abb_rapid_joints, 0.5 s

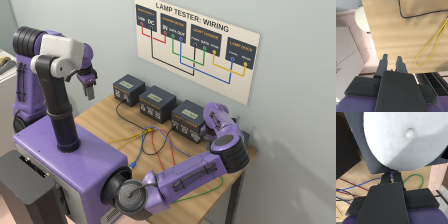R joints 117 35 49 91 -45 -78 65, 550 -200 48, 2 0 -100, 0 -100 0, 12. L joints 168 -1 -21 121 23 -58 -27, 405 359 157, 0 -1 -100, -30 -95 1, 26. Torso joints 718. Base. Camera -326 -681 1104, 59 48 -65, 63 -78 0
T_ROB_R: MoveAbsJ [116.9,35.1,48.8,91.4,-45.5,-77.5,65.1], vmax, fine, tool0;
T_ROB_R: g_MoveTo 12.0;
T_ROB_L: MoveAbsJ [168.3,-1.2,-20.7,120.5,22.8,-57.6,-27.0], vmax, fine, tool0;
T_ROB_L: g_MoveTo 25.8;
Set_torso [718.3];
Set_base [0.0,0.0,0.0];

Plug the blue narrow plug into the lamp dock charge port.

T_ROB_R: MoveAbsJ [114.6,32.1,49.6,84.5,-39.5,-81.9,62.8], vmax, fine, tool0;
T_ROB_R: g_MoveTo 6.8;
T_ROB_L: MoveAbsJ [168.4,-1.3,-20.7,120.6,22.9,-57.6,-27.0], vmax, fine, tool0;
Set_base [0.1,0.0,0.0];
